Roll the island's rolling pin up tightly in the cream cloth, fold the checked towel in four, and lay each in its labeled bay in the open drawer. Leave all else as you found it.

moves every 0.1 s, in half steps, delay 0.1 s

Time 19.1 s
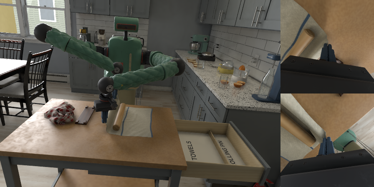C522 R468635562492600496415495553002e358529566 L464635480493600504410495458002e569567555

R565484498496472520500e611478469 L565484498507528520500
R564496500496472522500 L564496500507528523500
R559508501497474524500 L558508499506526524500
R557518501498476525500 L555518499504524526500e543558515
R545532500498478528500 L545532500503520527500e537560515
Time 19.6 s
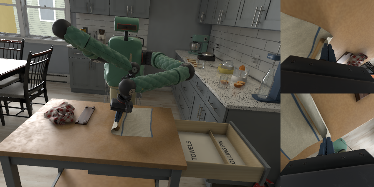C522 R486633561474596489407478529002e389522558 L481633479475596515404478482002e586575560

R533542501500480530500e615524479 L534542499502518530500
R513548502503488527500e592530480 L511548501501512528500
R496544501503494524500 L494544500500506524500
R480536504500498516500 L480536504500502516500
R474516504500500506500 L474516504499498508500
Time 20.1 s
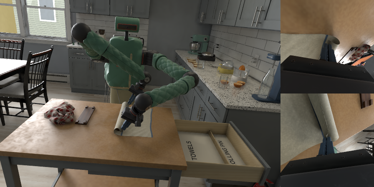C522 R493645560452586485413454515002e417526554 L489645479454586521411454495002e595590564

R474506504 L474504504
R483502505 L483500502
R493500504 L493498501
R499500501
hold
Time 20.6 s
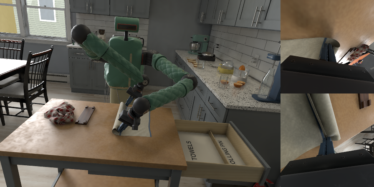C522 R489647561449585484414451515002e416527553 L484647479451584521413451494002e594594564

hold
hold
hold
L496498501
L493496501
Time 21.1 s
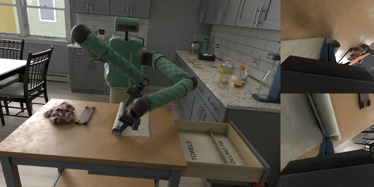C522 R489647561449585485414451515002e416527553 L484647479451584521413451494002e594594564

hold
hold
hold
R496496504500500500511 L496494501499500499511
R493494504 L493492501
R493492504 L493492501
